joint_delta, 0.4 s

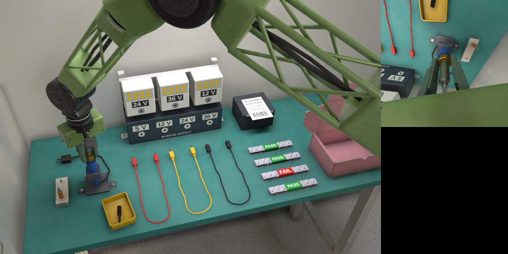R joints 2 60 80 0 40 22, 1009 -29 136, 0 0 -100, 40 92 0, 27. Torso joints 816. Base. Camera 431 522 931, 32 -67 -67, -90 -43 0

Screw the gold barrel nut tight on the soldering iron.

R501500499502501879491 B500500500
